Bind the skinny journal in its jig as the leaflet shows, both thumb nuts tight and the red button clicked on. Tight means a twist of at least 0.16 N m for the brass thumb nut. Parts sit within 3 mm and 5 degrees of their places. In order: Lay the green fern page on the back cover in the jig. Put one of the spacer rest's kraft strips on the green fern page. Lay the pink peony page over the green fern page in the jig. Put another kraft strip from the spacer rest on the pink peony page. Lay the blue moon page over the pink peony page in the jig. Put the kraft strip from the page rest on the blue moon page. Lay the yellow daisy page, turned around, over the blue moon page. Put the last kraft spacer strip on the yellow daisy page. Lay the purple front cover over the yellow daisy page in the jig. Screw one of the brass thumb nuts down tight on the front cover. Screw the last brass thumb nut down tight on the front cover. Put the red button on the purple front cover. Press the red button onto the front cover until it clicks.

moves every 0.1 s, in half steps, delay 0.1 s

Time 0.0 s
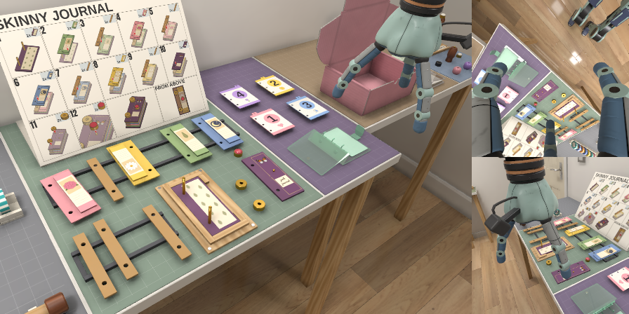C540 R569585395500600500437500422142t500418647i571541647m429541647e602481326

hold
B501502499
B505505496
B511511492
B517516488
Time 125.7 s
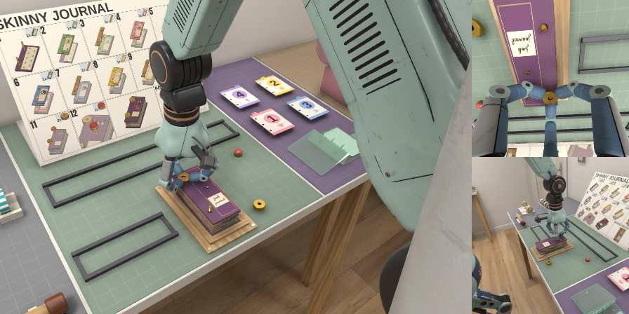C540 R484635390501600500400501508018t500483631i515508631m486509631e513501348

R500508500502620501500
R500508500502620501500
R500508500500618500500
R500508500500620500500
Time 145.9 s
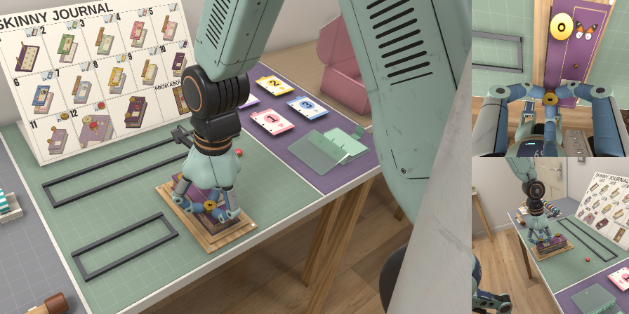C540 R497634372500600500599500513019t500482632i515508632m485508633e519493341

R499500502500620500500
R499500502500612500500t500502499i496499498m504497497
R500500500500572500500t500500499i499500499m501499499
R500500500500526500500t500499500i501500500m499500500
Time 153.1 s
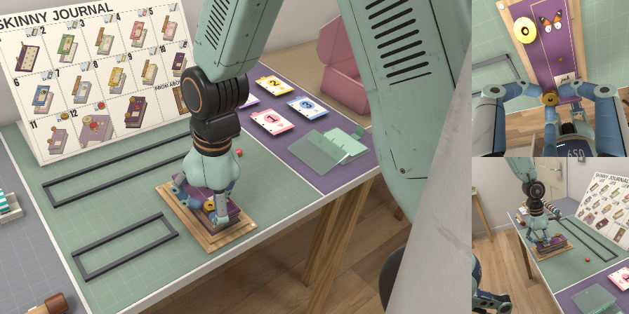C540 R497635372501600500600500494030t500476632i520510633m480511633e519493341

R500500500498380499500
R500500500498380499500i500501500
R500500500499380502500
R500500500499380502500
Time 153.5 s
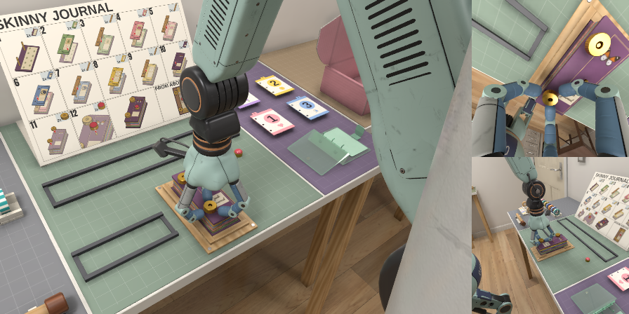C540 R497635372501600500566500575031t500476633i520511633m480511633e518493341

R500500500500380500500
R500500500500380500500
R500500500498380499500
R500500500498380499500
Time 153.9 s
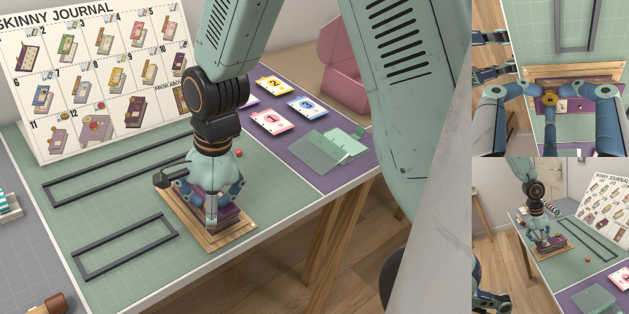C540 R497635372500600500483500599031t500476633i520512633m480511633e519493341

R500500500500380500500
R500500500500380500500
R500500500500380500500
R500500500500380500500
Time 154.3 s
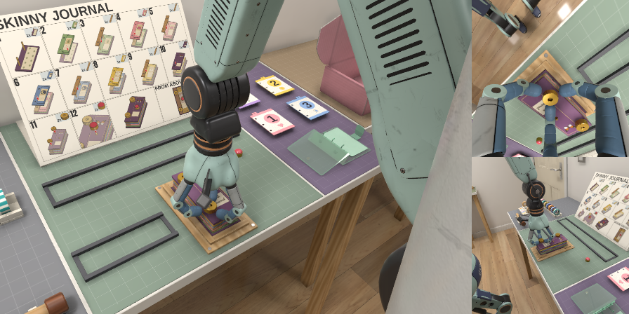C540 R497635372500600500412500548031t500476633i520512633m480511633e519493341

R500500500500382500500
R500500500498382499500
R500500500498380499500
R500500500500378500500
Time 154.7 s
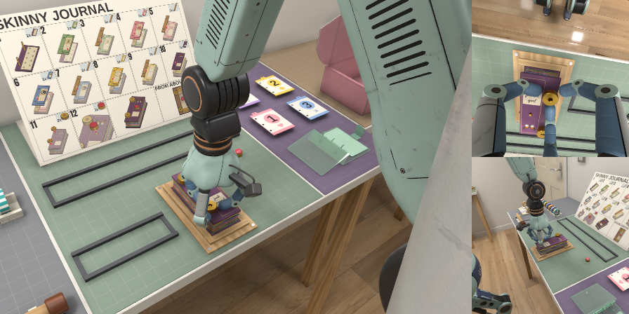C540 R497635372500600499408500462031t500476633i520512633m480511633e519493341

R500500500500380500500
R500500500500382500500
R500500500500380500500t500505500i496497500m505498500
R500500500500380500500
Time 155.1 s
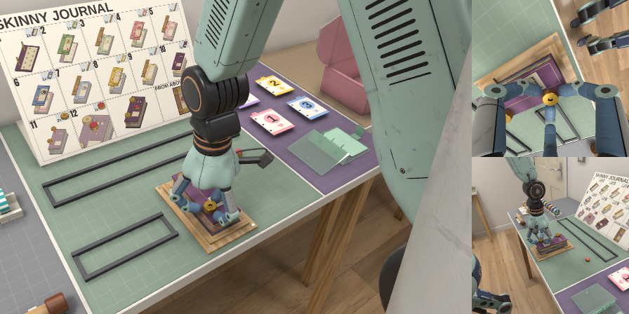C540 R497635372500600500473500404031t500477633i520512633m480511633e519493341

R500500500500390500500t500505500i496497500m505498500
R500500500500432500500t500504500i495498500m504497500
R500500500500474500500t500504500i495498500m504497500
Rt500500499i498499499m502499499
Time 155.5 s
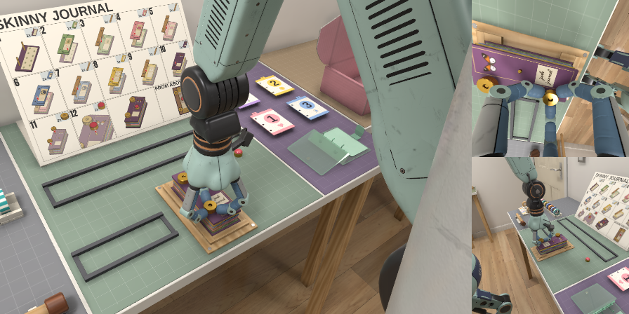C540 R497635372500600500536500407020t500482633i516509633m484509633e519493341

Rt500501497i496497496m505498496
R500502500500510500500t500502497i495496495m506497495
R500500500500550500500
R499500502500594500500m505498497
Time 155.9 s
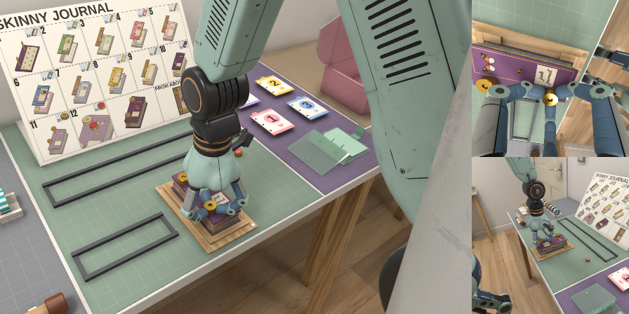C540 R497635372500600500530500405019t500482632i515508632m485508632e518493341

R499500502500616500500i495498497
R500500500502620501500
R500498500502622501500
R500498500500620500500
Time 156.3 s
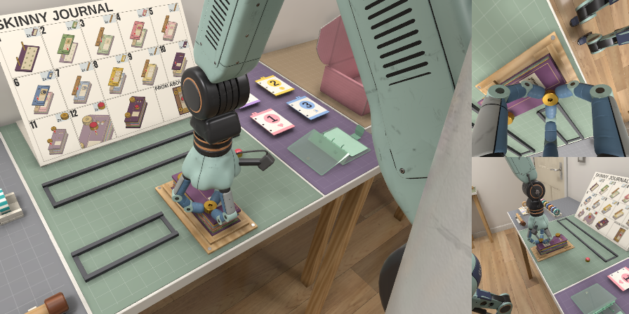C540 R497635372500600500449500414019t500482632i516508632m486509632e519493342

R502500501500620500500
R500500500500620500500
R500500500500620500500
R500500500500620500500
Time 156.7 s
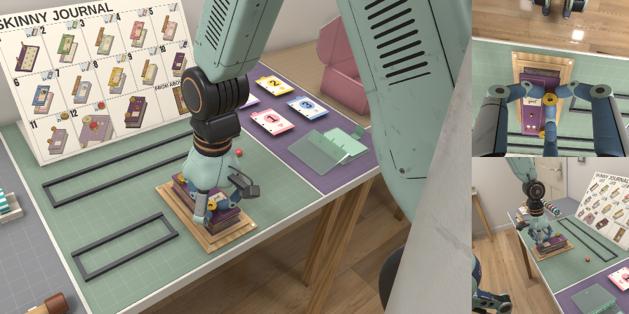C540 R497635372500600500401500487019t500482632i516508632m486509632e519493342

R500500500500620500500m504496497
R501500498500620500500
R501500498500620500500
R500500500502620501500
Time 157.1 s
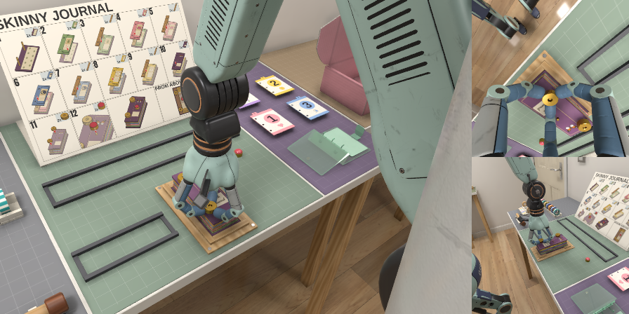C540 R497635372501600500428501570019t500482632i515508632m485508632e518493342

R500500500502618501500
R500498500500620500500
R500500500500620500500
R500500500500620500500
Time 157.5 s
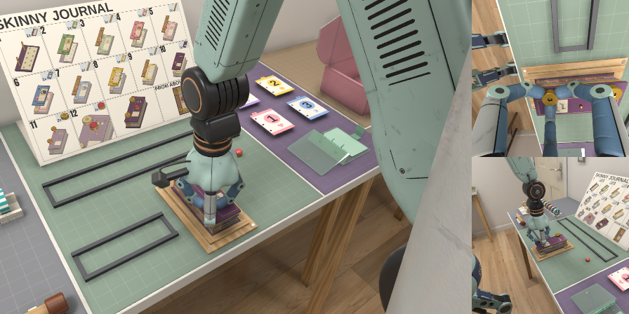C540 R497635372501600500509500600019t500482632i515508632m485508632e518493342

R500498500502620501500
R500500500502622501500
R498500499500620500500
R499500502500620500500
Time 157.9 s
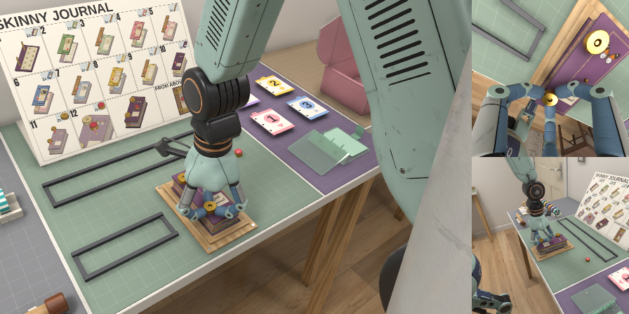C540 R497635372500600500584500555019t500482632i515508632m485508632e519493342

R499500502500620500500
R500500500500620500500
R499500502501620498500
R499500502501612498500t500502499i497499498m503498498
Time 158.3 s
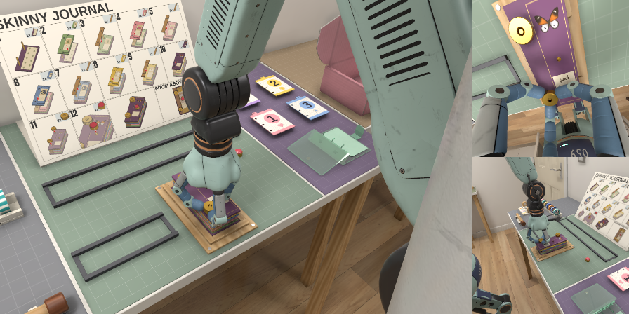C540 R497635372500600499595500468019t500482632i515508632m485508632e519493342

R499500502502572501500t500501500i499500500m501499500
R499500502502528501500t500499500i501500500m499500500
Rt500496500i503501500m497501500
R500500500500492500500t500495500i504502500m496502500
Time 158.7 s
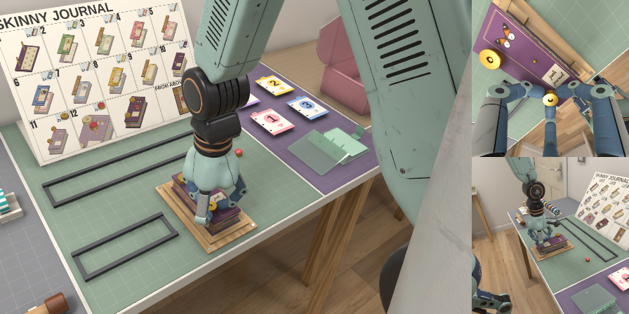C540 R497635372500600500573500431021t500481632i516508632m484509632e518493342

R500500500498450499500
R500500500498404499500m497501500
R500500500500384500500i501501500m498501500
R500498500500382500500
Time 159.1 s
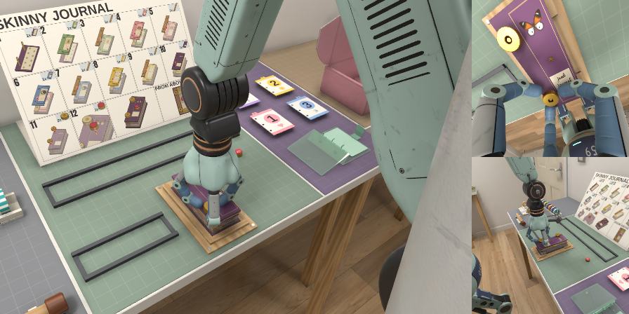C540 R497635372500600500596500472029t500477632i520510632m481511632e518493342

R501498498500380500500
R500500500498380499500i500501500
R500500500498380499500
R500500500500382500500
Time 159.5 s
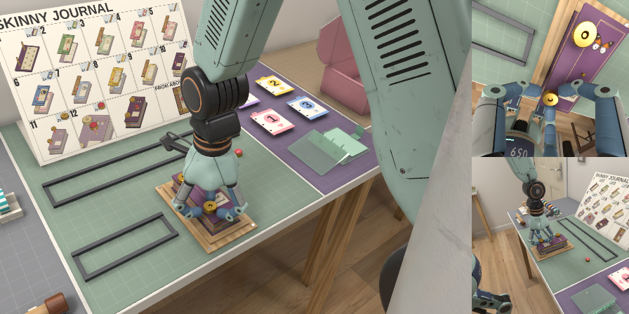C540 R497635372501600500582500558030t500477632i520511632m480511632e518493341

R500500500500380500500
R500500500498380499500
R500498500498378499500
R500498500500380500500
